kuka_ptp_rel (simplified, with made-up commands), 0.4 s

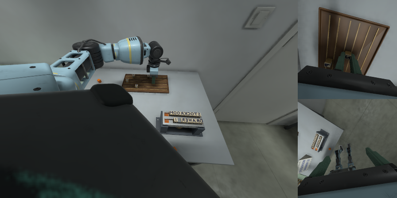R joints 147 35 -74 102 -58 115 -102, 402 -158 394, 0 0 -100, 0 -100 0, 110. L joints 102 62 -80 86 83 -85 -20, 537 437 28, 0 0 -100, -69 -73 0, 17. Torso joints 384. Base. Head 50 51. Camera 172 58 480, 41 48 -78, 76 -65 0

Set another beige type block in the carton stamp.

L: PTP_REL {A1 2.88, A2 0.83, A3 1.95, A4 2.56, A5 1.17, A6 -4.77, A7 1.44}
L: GRIP(0.0)
